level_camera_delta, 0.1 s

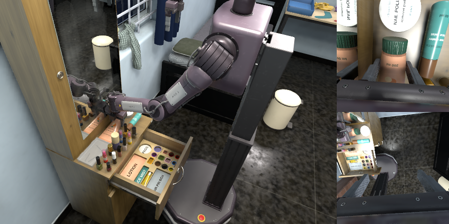R 60 489 1174, 0 100 0, 41 0 91, 110. L -214 991 949, -3 99 15, 92 9 -39, 56. Base. Camera 1730, 6 68 73, 100 -8 0

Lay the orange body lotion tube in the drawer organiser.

R500500500500500500500 L500496500500500500494 B500500500
